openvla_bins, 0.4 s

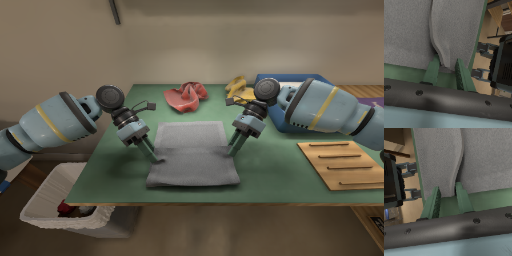R 124 72 461, -50 86 13, -4 -17 98, 28. L -119 89 451, 55 82 17, 5 17 -98, 28. Base. Head 0 45. Camera 413, 0 -71 -71

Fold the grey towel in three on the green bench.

130 127 126 128 128 128 65 127 127 126 128 128 128 65 128 128 128 128 128
